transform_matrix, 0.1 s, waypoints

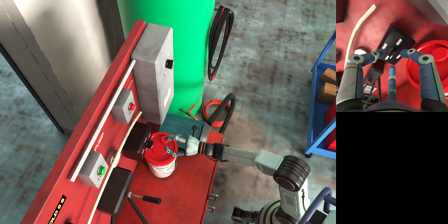R 596 -111 387, 100 7 -5, -5 -5 -100, 44, tips 0 -30 147, 26 15 147, -25 15 146. Camera 379 453 1604, 19 -50 -84, -95 -31 -3
matrix: 0.074 -0.046 0.996 0.596 -0.996 -0.050 0.072 -0.111 0.046 -0.998 -0.050 0.387; gripper: 0.044; thumb: 0.000 -0.030 0.147; index: 0.026 0.015 0.147; middle: -0.025 0.015 0.146

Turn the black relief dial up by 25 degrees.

matrix: 0.075 -0.059 0.995 0.605 -0.997 -0.005 0.075 -0.091 0.000 -0.998 -0.059 0.368; gripper: 0.043; thumb: 0.000 -0.031 0.146; middle: -0.025 0.016 0.145
